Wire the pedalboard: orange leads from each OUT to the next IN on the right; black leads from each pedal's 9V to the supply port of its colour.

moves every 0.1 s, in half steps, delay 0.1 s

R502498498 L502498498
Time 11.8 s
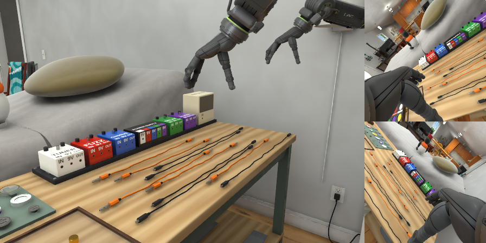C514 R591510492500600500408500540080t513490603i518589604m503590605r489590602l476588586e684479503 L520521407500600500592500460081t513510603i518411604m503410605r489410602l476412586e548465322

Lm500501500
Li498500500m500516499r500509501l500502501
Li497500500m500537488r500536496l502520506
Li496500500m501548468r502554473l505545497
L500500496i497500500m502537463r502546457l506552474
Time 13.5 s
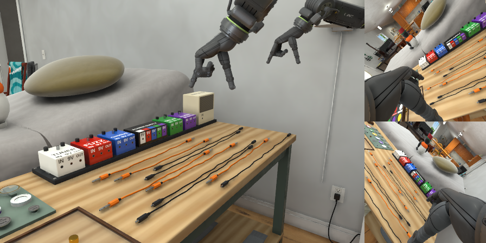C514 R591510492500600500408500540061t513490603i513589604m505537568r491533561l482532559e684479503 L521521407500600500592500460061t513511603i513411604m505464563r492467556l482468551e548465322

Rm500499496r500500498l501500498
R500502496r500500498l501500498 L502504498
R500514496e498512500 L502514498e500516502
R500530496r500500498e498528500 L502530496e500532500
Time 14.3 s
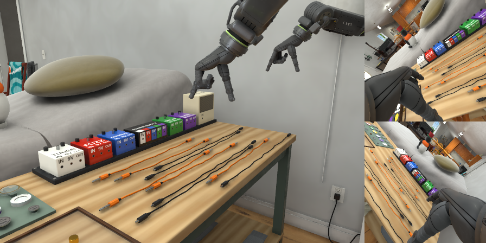C514 R591518492500600500408500540060t513489603i513589604m505536563r491533557l482532550e684485503 L520529407500600500592500460061t513511603i513411604m505464563r492467556l482468551e548472322

R502560498r500501499e498554500 L502560498e498560502
R502550498e498552500 L502552498e500554502
R502550496e498552500 L500552498e500554502
R500550496e496552500 L500552498e500554502
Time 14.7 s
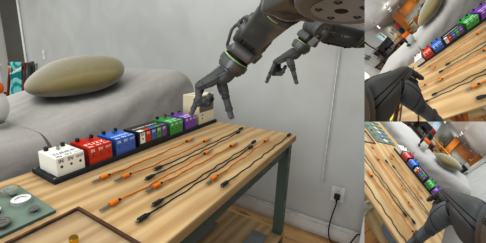C514 R591528492500600500408500540060t513489603i513589604m505536563r492534556l482532550e685495503 L521539407500600500592500460061t513511603i513411604m505464563r492467556l482468551e548482322

R500554498e498554500 L500554498e500556500
R500556498e498554500 L502554496e500558500
R502550498e498554500 L502550496e500556500
R502538498e496548500 L502540496e502548500
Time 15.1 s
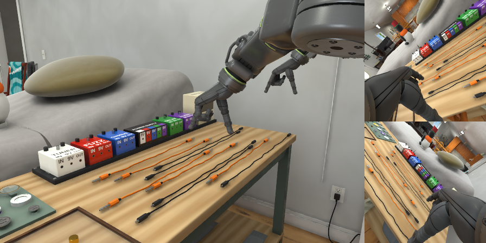C514 R591538492500600500408500540060t513489603i513589604m505536563r492534556l482532550e684504503 L520548407500600500592500460061t513511603i513411604m505464563r492467556l482468551e548491323

R502522498 Le502528500
hold
hold
hold
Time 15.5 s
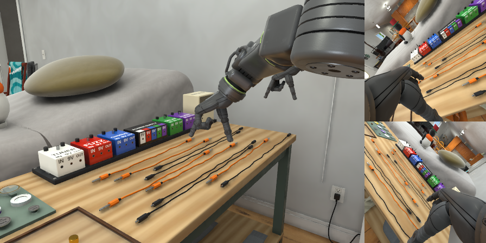C514 R591541492500600500408500540060t513489603i513589604m505536563r492534556l482532550e684510503 L520552407500600500592500460061t513511603i513411604m505464563r492467556l482468551e548497322

L477514488494500504500t500498501i500502501
L450526476486500505500t500493501i500507501
L421540464477498508500t500490498i500511496
L405548456471498512500t500488494i500512493
L397554452467498515500i500512487
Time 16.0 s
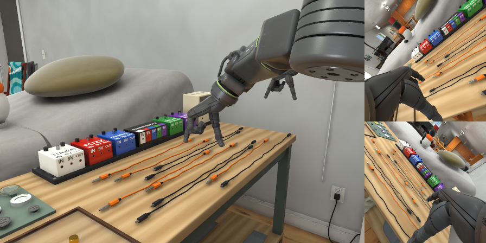C514 R591542492500600500408500540060t513489603i513589604m505536563r492534556l482532550e684510503 L514555404498600493592499461052t512506604i513419605m505464563r492467556l482468551e548498323

L394558450465498517500i500510490
L395560452461498517500i500510493
L399558454458498519500t499505491i501510498e491530561
L407556457456498519500t499500488i501511500e495528568
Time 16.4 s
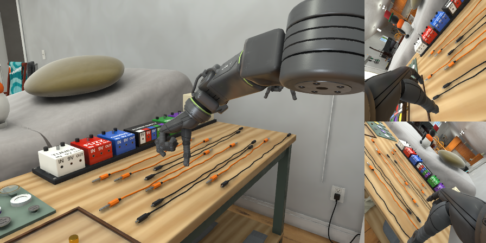C514 R591542492500600500408500540060t513489603i513589604m505536563r492534556l482532550e684510503 L497564396490596474592499462031t514492605i513433592m505464563r492467556l482468551e546502328

L417552461456498521500t499492490i501511500
L432546469460498519500t500489494i500505500
L448538476465500517500t501490497i501504500
L463528483471500514500t501490499
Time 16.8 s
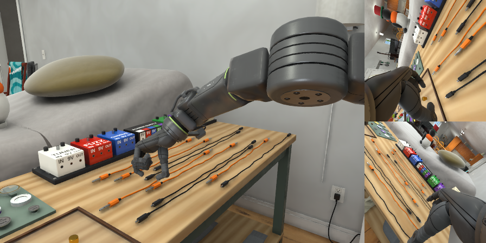C514 R591542492500600500408500540060t513489603i513589604m505536563r492534556l482532550e684510503 L482573390482586452593499463021t513488591i514445592m505464563r492467556l482468551e545507339

L477518488479500510500t501490500
L489510493t501494500
Lt500501499i500503499m500500498r500500499l501499499
L500500498498500502500t500502500i499500500m500499500
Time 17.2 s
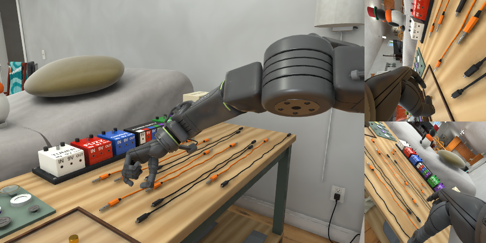C514 R591542492500600500408500540060t513489603i513589604m505536563r492534556l482532550e684510503 L477577387477577441593500463009t514477591i515447592m505464563r492467556l482468551e546512345

Lt500499500
Lt500498499i500501499m500499500
Lt500498500i500499500
Li500501500
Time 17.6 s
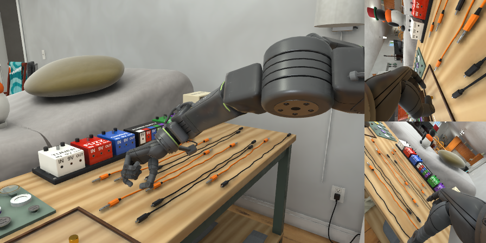C514 R591542492500600500408500540060t513489603i513589604m505536563r492534556l482532550e684510503 L476577387476577440593500463009t514477591i515447592m505463562r492467555l483467550e546512346

Lt500497499i500502499m500501499r500500499l500500499
L502500494t500499500i500501500m500501501r500500501l500501500
Lt500498500i500499500r500500501
Lm500500501
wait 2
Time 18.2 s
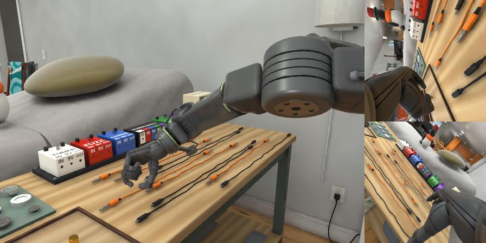C514 R591542492500600500408500540060t513489603i513589604m505536563r492534556l482532550e684510503 L476577387476577440593500463007t514475590i515448591m505464562r492467556l482468550e546512345

R500498496
R497500488494502502500
R488502473482504503500
R479502456465506505500
R469502435445510508500
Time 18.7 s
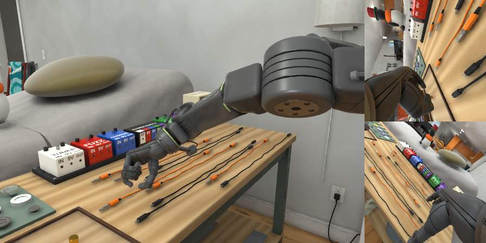C514 R590542490499600494409502541060t513489603i513589604m505536563r492534556l482532550e684510503 L476577387476577440593500463006t514474591i515447591m505464562r492467556l482468550e546512345

R458498416427516508500e471488506
R446490397407524509500e461490507
R435476383387532505500e449494508
R421460375368542500500e443498510
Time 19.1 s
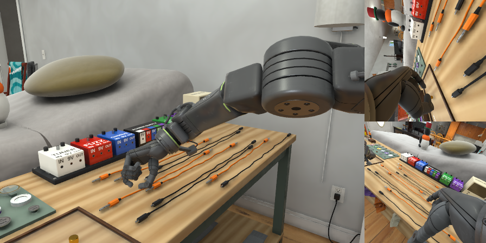C514 R582541475492589455412515546060t513489603i513589604m505536563r492534556l482532550e680508504 L476577387476577440593500463006t514474591i515447591m505464562r492467556l482468550e546512345

R409440381348552492500e431506509
R396424398331564481500e425518508
R381416427314574467500e423534508
R368422468299582454500e415546503
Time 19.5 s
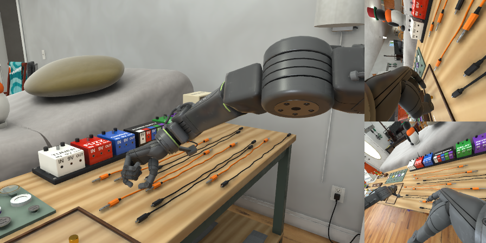C514 R566530455473528408428558538060t513489603i513589604m505536563r492534556l482532550e670508506 L476577387476577440593500463006t514474591i515447591m505464562r492467556l482468550e546512345

R356446517286588439500e418566500 Le500504502
R350492569273596426500
R351560609262602411500
R358640627255612401500 L502498498
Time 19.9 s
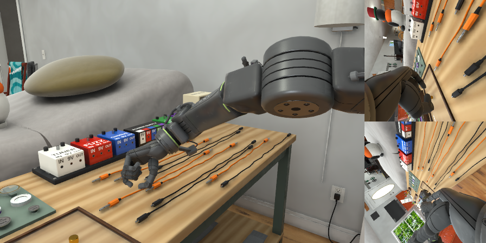C514 R541519459428449453459586470060t513489603i513589604m505536563r492534556l482532550e656516506 L476577387476577440593500463006t514474591i515447591m505464562r492467556l482468550e546512345

R373712614260618393500
R394748572280624392500e368566448
R420742524313626401500e349526434
R445700488354628416500e341482423
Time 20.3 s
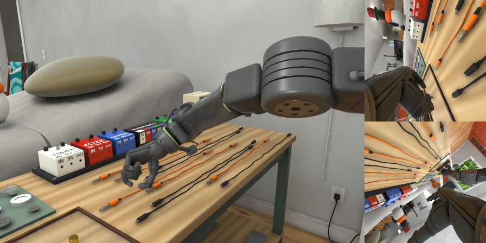C514 R519553480415510552451523416060t513489603i513589604m505536563r492534556l482532550e640531501 L476577387476577440593500463006t514474591i515447591m505464562r492467556l482468550e546512345

R468642477393630433500e342454411
R485584481428630450500e359434405
R499532492452628468500e375424400
R506492500473622484500e394424399
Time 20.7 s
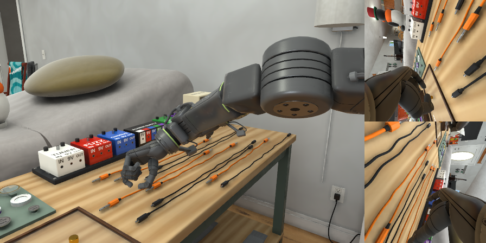C514 R515579478477571566408507460060t513489603i513589604m505536563r492534556l482532550e616527489 L476577387476577440593500463006t514474591i515447591m505464562r492467556l482468550e546512345

R510462505488612497500e415428403 Le500508504
R510444505499598508500e433436410
R510436505505582512500e448446422
R508438503507566515500e463458435
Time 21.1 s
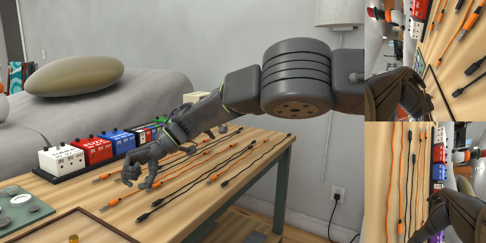C514 R517576479516577562401509514060t513489603i513589604m505536563r492534556l482532550e601515474 L476577387476577440593500463006t514474591i515447591m505464562r492467556l482468550e546512345

R508450503507548513500e476472452
R506466500505530508500e483486467
Re491494481
R502492500502506502500
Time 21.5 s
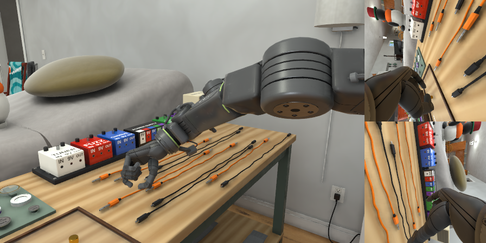C514 R519568479529577557410501544060t513489603i513589604m505536563r492534556l482532550e596509466 L476577387476577440593500463006t514474591i515447591m505464562r492467556l482468550e546512345

hold
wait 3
R504498500
R506498500
R506496500
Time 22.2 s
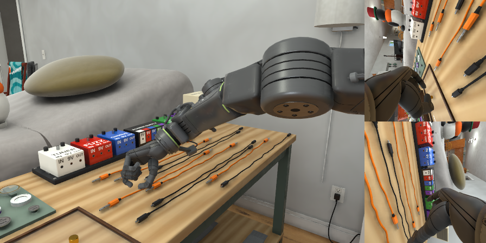C514 R519567479530577557411500546060t513489603i513589604m505536563r492534556l482532550e596508465 L476577387476577440593500463006t514474591i515447591m505464562r492467556l482468550e546512345

hold
hold
hold
R504528498t500501500i500499500
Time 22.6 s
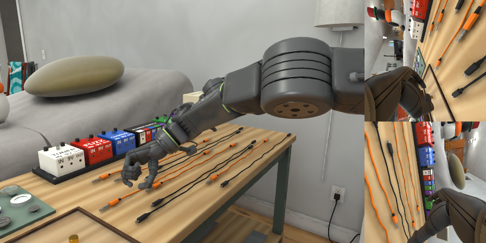C514 R519567479530577557411500546060t513489603i513589604m505536563r492534556l482532550e596508466 L476577387476577440593500463006t514474591i515447591m505464562r492467556l482468550e546512345

R504556498t500506501i500494501
R504564498t500510499i500489497
R502550498t500512494i500485489
Rt500513488i500487487
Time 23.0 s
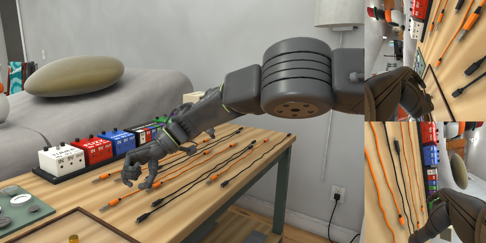C514 R519574479530577557411500546048t513497604i513579604m505536563r492534556l482532550e595512465 L476577387476577440593500463006t514474591i515447591m505464562r492467556l482468550e546512345

R502510500t500511488i500490490
Rt500511492i500490496
Rt501511496i501490499
Rt501510499i501489500
